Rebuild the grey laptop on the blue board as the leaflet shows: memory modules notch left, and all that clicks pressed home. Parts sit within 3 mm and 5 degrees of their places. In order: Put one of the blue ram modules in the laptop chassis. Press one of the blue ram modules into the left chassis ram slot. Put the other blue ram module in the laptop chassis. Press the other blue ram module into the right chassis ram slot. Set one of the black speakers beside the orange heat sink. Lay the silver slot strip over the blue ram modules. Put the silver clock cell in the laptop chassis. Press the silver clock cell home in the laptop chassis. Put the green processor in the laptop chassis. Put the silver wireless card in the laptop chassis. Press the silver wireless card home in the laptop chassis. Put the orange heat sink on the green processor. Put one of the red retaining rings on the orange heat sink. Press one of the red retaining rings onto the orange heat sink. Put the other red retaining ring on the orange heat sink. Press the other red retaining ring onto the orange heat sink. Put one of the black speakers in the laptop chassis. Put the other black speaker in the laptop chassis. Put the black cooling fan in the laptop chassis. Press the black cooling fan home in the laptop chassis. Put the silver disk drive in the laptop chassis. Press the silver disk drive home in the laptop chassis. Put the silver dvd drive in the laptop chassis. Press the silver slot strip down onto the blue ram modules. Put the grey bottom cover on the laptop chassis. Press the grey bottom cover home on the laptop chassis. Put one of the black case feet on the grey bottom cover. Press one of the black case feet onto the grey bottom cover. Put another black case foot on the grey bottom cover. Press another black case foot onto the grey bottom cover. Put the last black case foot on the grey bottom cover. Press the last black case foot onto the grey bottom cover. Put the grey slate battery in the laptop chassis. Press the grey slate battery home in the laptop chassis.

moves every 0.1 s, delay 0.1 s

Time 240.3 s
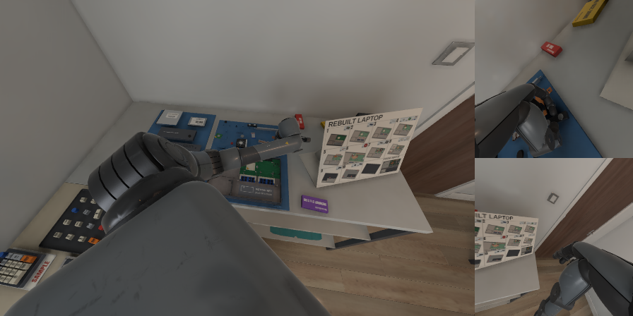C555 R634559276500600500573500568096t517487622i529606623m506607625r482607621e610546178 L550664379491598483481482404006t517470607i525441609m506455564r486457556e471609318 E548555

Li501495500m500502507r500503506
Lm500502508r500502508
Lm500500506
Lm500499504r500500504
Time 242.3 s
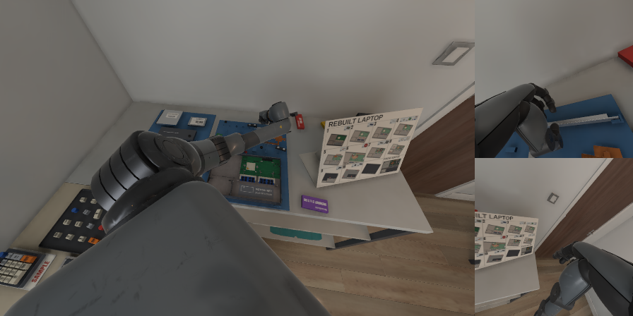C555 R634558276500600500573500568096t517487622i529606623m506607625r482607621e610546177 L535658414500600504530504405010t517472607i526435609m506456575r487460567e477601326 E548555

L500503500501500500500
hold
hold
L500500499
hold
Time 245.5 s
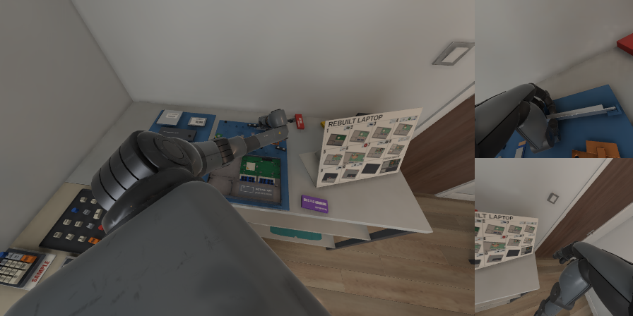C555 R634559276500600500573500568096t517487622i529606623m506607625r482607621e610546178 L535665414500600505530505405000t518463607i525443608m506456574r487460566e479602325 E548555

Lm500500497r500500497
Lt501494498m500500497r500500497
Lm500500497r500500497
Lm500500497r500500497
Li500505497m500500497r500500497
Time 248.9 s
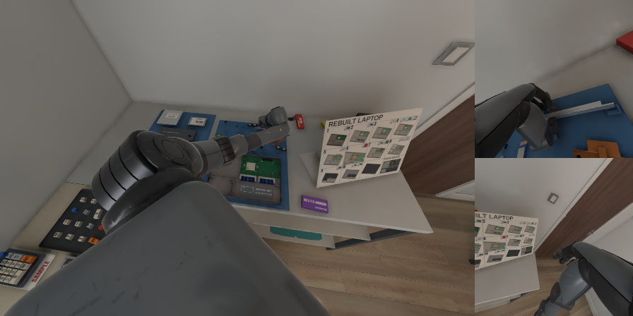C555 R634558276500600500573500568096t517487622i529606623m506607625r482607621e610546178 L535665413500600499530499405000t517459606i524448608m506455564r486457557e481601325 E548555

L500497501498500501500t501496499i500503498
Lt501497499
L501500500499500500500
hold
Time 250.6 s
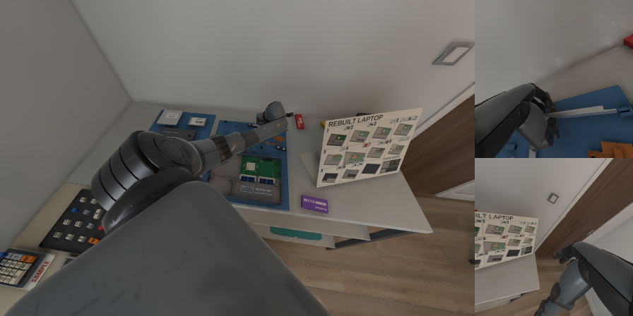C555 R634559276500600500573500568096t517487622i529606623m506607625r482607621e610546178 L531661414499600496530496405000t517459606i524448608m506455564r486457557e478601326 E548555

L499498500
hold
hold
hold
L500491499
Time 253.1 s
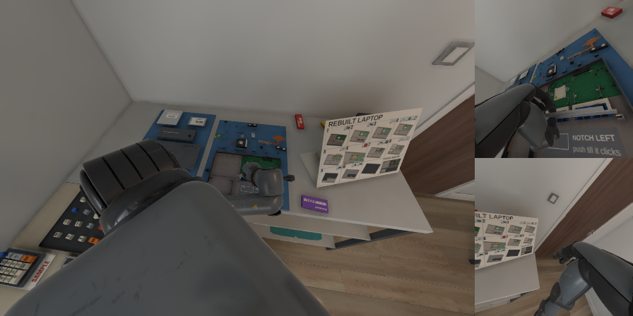C555 R634558276500600500573500568096t517487622i529606623m506607625r482607621e610546178 L510653326493600499534501406000t517459606i524448608m506455564r486457557e436618285 E548555

hold
hold
hold
hold
hold
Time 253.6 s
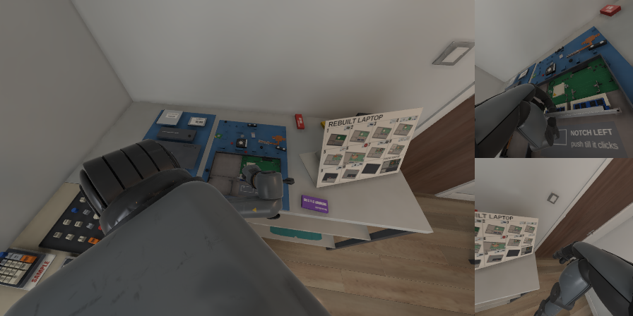C555 R634558276500600500573500568096t517487622i529606623m506607625r482607621e610546178 L510654325492600499534501406000t517459606i524448608m506455564r486457557e435618284 E548555

hold
L501501502
L502503503499499501500t502497499i500504498
L501504503i500503498
L500505502
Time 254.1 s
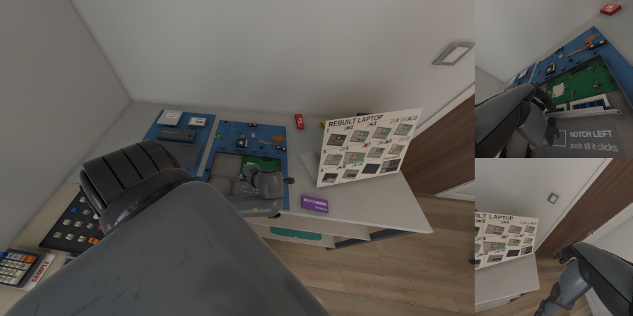C555 R634558276500600500573500568096t517487622i529606623m506607625r482607621e610546178 L510654326492600498534501406000t517459606i524448608m506455564r486457557e436618284 E548555

L500505502t501497499
L500504501
L500503501
L500503501
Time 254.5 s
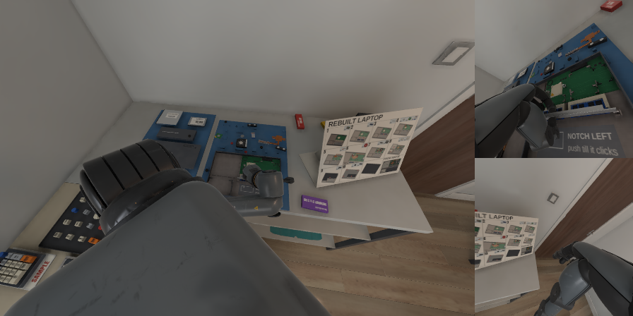C555 R634558276500600500573500568096t517487622i529606623m506607625r482607621e610546178 L510657327491600498534501406000t517459607i524448608m506455564r486457557e436618284 E548555

L500503500m500500501
L500503498
L500503499
L500504502
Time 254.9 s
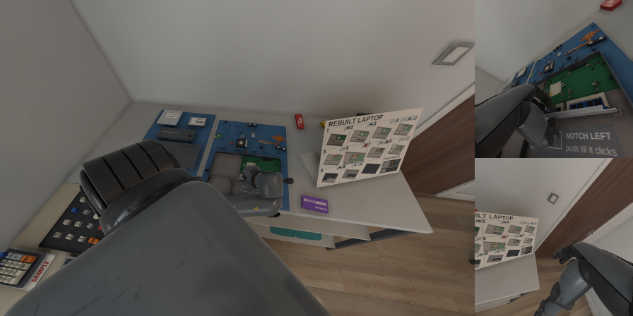C555 R634558276500600500573500568096t517487622i529606623m506607625r482607621e610546178 L510658327491600498534501406000t517459607i524448608m506455564r486457557e436618283 E548555

L500504503
L500503503
hold
hold
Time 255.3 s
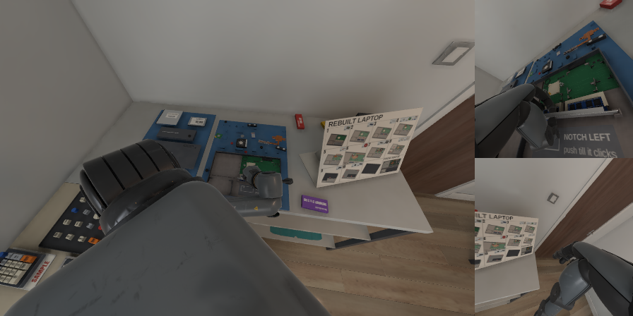C555 R634558276500600500573500568096t517487622i529606623m506607625r482607621e610546178 L510660328491600498534501406000t517459607i524448608m506455565r486457557e436618284 E548555

L500500500
hold
hold
L501500499
L501500498
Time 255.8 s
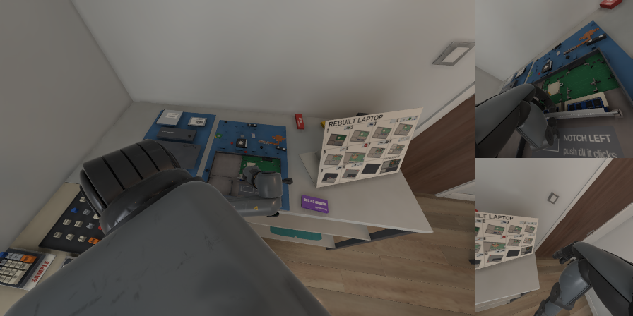C555 R634558276500600500573500568096t517487622i529606623m506607625r482607621e610546178 L510660328491600498534501406000t517459607i524448608m506455565r486457557e436618284 E548555

L501501498
L501501498
L501500498
hold
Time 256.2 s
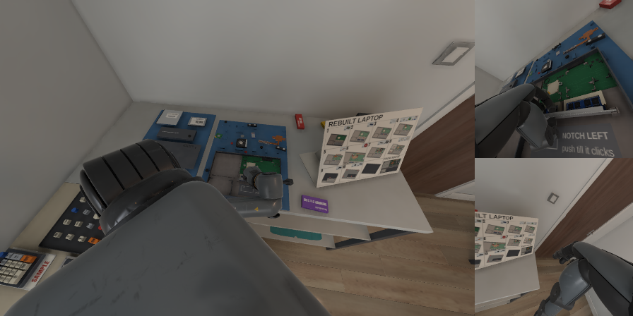C555 R634558276500600500573500568096t517487622i529606623m506607625r482607621e610546178 L511660327491600498534501406000t517459607i524447608m506455565r486457557e437618283 E548555

hold
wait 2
L500501500500500498500
L500501500500500496500
L500501500500500496500
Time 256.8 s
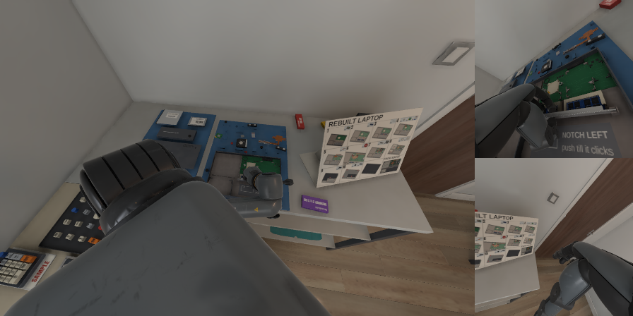C555 R634558276500600500573500568096t517487622i529606623m506607625r482607621e610546178 L511660327493600498534500406000t517459607i524447608m506455565r486457557e436618283 E548555

L500500500499500497500
L500500500499500498500
L500501499500500498500
L500501500500500498500
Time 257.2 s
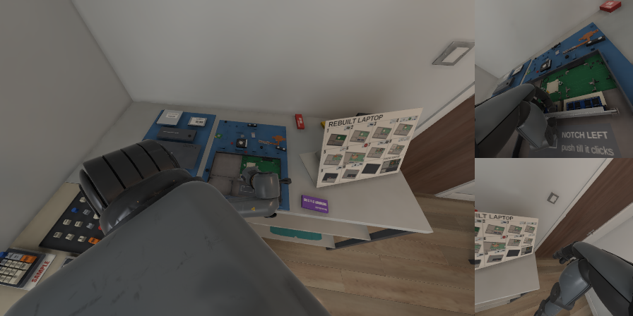C555 R634558276500600500573500568096t517487622i529606623m506607625r482607621e610546178 L511660327498600497534498406000t517459607i524447608m506455565r486457557e434618282 E548555

L500501501
L500501500500500499500
hold
hold
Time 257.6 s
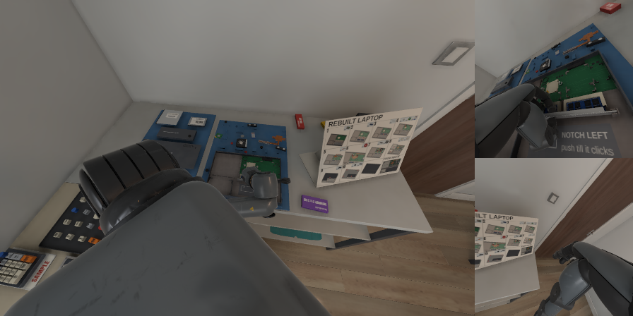C555 R634558276500600500573500568096t517487622i529606623m506607625r482607621e610546178 L511661327500600497534497406000t517459607i524448608m506455565r486457557e433617282 E548555

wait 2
Li500502499r500501501
Lt502498499
Lt501499500i500501500r500500501
Lt500501500i500499500r500499499
Lt500501500
Lt500502500i500498500
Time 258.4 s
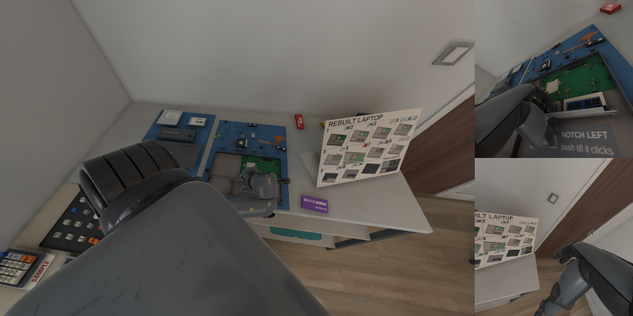C555 R634558276500600500573500568096t517487622i529606623m506607625r482607621e610546178 L511661327500600497534497406000t517460607i524447608m506455565r486457557e433617281 E548555

Lt500503500i500497500
Lt500506501i501493501m500500502r500501502
L500500501t500509500i501489501m500501505r500501505
Li501488502m500501507r500501505
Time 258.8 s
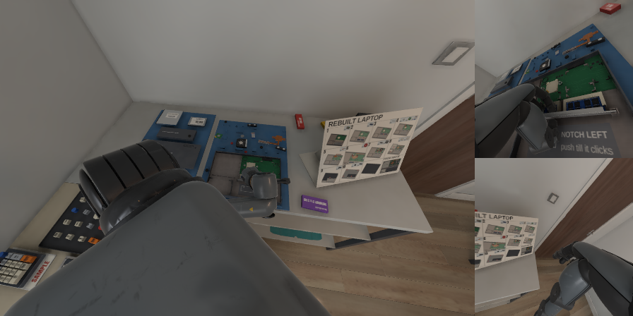C555 R634558276500600500573500568096t517487622i529606623m506607625r482607621e610546178 L511661327500600497534497406000t517464607i525444607m506455566r486458557e433617281 E548555

Lt501504500i501489502m500501507r500501505
Li501492502m500500505r500501505
Lm500500503r500501504
Li500497502r500501503
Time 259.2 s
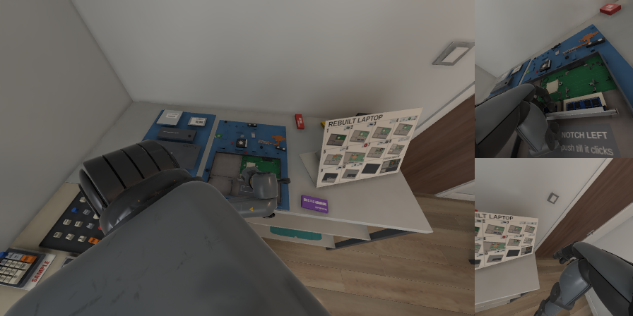C555 R634558276500600500573500568096t517487622i529606623m506607625r482607621e610546178 L511660327500600497534497406008t517470607i526434608m506456573r487459564e433617281 E548555

L500501502i500498502m500500501
Li500499502
L500502502i500499502r500500501
L500502502i500500502
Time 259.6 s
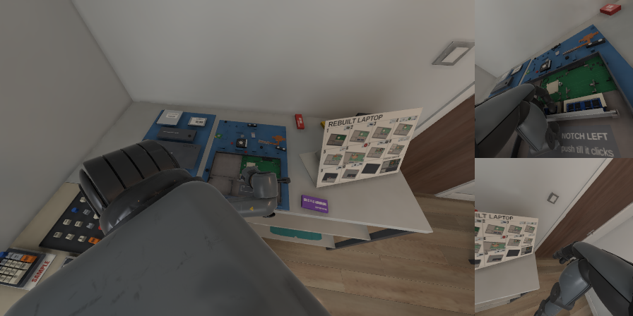C555 R634558276500600500573500568096t517487622i529606623m506607625r482607621e610546178 L511660327500600497534497406008t517470607i526435609m506456575r487460566e433617282 E548555

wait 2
Li500499502
hold
L500502500t500502500i500497502
L500498499
L500494499
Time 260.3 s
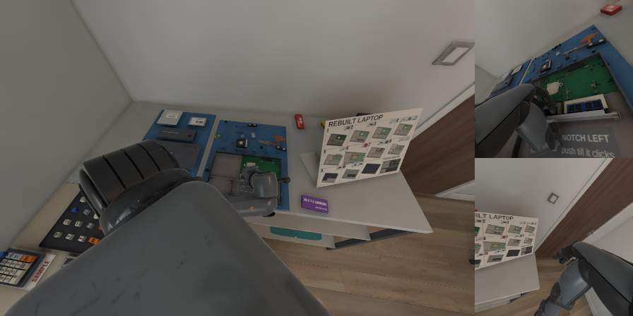C555 R634558276500600500573500568096t517487622i529606623m506607625r482607621e610546178 L511660328500600497535498406007t517470607i525437609m506456575r487460567e433617282 E548555

L500491499i500499500
L499491498i500501498
L499495499
L500498500i500501499
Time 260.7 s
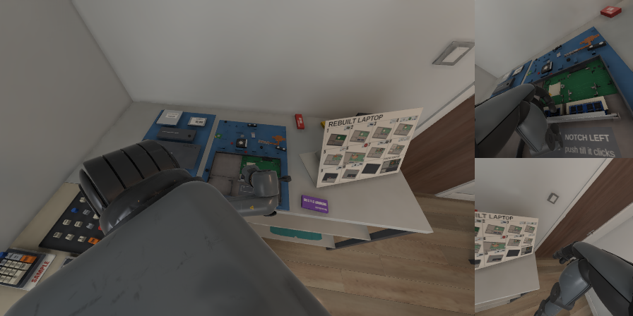C555 R634558276500600500573500568096t517487622i529606623m506607625r482607621e610546178 L511657327500600497534497406010t517472607i526434610m506456575r487460567e433617281 E548555

hold
hold
hold
hold
L500492501500501500500e498498505
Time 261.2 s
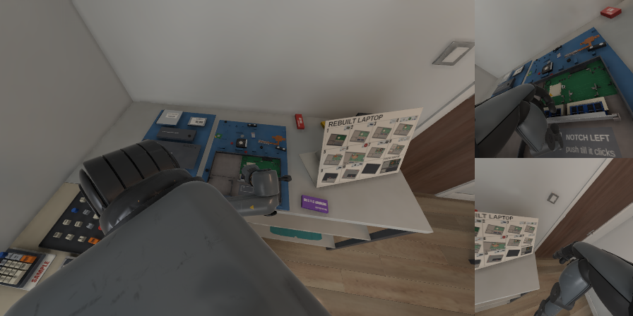C555 R634558276500600500573500568096t517487622i529606623m506607625r482607621e610546178 L511656327500600497534497406010t517472607i526435609m506456575r487460567e433617281 E548555

L499485507500504499500t500503500i500497500e496497509
L496488523499511498500e487492515
L494495540499519498500e477485522
L493499550499523497500e473479526
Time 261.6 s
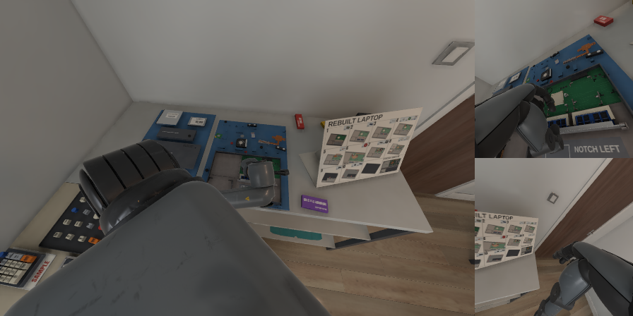C555 R634558276499600500573500568096t517487622i529606623m506607625r482607621e610546178 L510652334501600496523496403014t517474607i526433609m506456575r487460567e430616286 E548555

L492500553499525496500
L492500554499526496500
L493500554499526496500
L493500554499525496500
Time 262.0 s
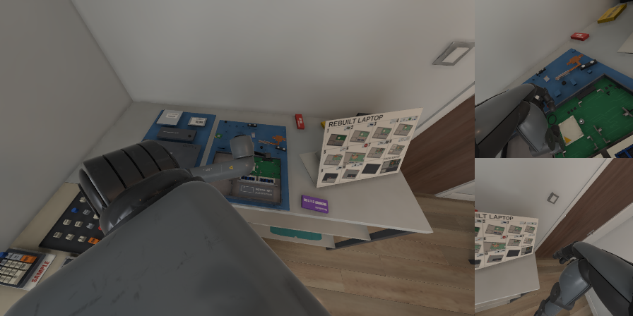C555 R634558276500600500573500568096t517487622i529606623m506607625r482607621e610546178 L507652357504600492484493402014t517475607i526432609m506456575r487460567e420606297 E548555

L493500555500525496500
L492501555500525496500
L492501555499526496500
L492500555499525496500
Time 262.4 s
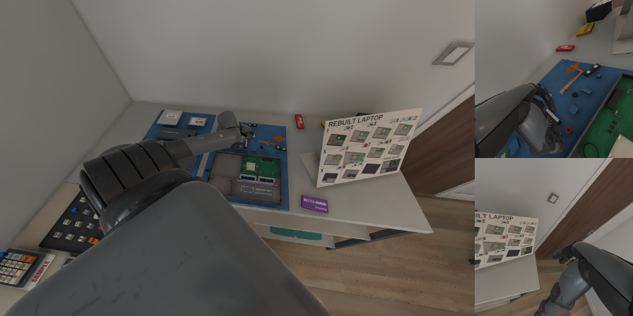C555 R634558276500600500573500568096t517487622i529606623m506607625r482607621e610546178 L504653380506599488448493415014t517475607i526432609m506456575r487460567e416594311 E548555

L492500554499524496500
L494507543500519496500
L496514530500513497500
L498518515500507499500
